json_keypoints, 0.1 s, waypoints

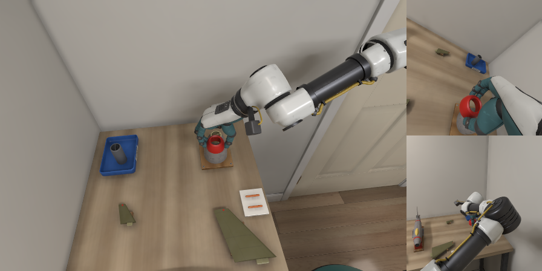R 540 -499 151, 0 0 -100, 94 -34 0, 42, tips 16 17 124, 25 75 125, 7 74 125, -10 42 56, -22 42 51. Base. Camera 615 -106 652, -7 -64 -76, -99 14 -3
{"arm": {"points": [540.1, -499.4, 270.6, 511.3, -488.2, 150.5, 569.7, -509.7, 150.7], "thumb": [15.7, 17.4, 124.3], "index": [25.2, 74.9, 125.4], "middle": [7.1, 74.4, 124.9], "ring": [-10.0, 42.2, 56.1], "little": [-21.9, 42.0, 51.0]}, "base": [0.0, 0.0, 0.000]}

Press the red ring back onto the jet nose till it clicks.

{"arm": {"points": [529.8, -559.5, 256.6, 507.5, -552.2, 136.5, 552.3, -568.0, 136.7], "thumb": [19.9, 60.4, 107.9], "index": [21.8, 51.2, 119.1], "middle": [5.5, 52.6, 117.2], "ring": [-9.5, 41.0, 57.0], "little": [-21.6, 42.1, 50.8]}, "base": [0.2, 0.3, 0.000]}
